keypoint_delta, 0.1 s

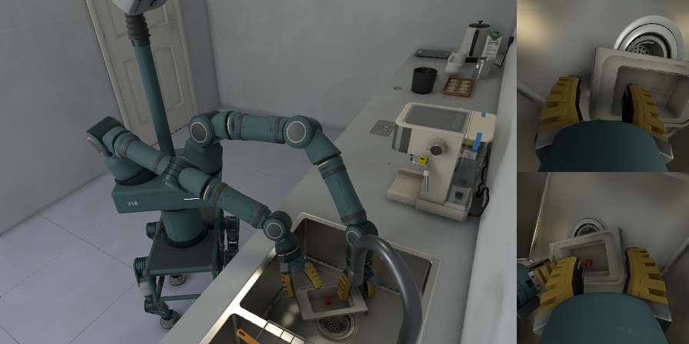R 75 823 629, 33 83 -44, -94 32 -10, 55. L 232 880 646, -5 96 -27, -99 -8 -12, 55. Camera 1550, -4 55 83, 100 7 0

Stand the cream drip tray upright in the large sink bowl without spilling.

R500486500496501500504498501 L499479500506502501498499500
